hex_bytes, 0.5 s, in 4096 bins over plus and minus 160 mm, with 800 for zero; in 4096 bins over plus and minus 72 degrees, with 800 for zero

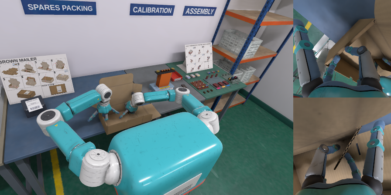R -18 854 887, -27 88 40, 76 45 -48, 20, tips 0 -16 123, 88 0 115, 0 18 123, -90 0 114. L -160 786 730, -1 100 5, -48 -5 87, 21, tips 0 18 123, 96 0 109, 0 -16 121, -90 0 114. Base. Camera 1663, 9 63 78, 99 -14 0

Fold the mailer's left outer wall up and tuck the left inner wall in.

8A38EC6967A388A66B8C580070D7FA81B8007E58008B47F97DE8007E480080B7B4800800800A1C80081080D8008008008007E47FC800800800800800800
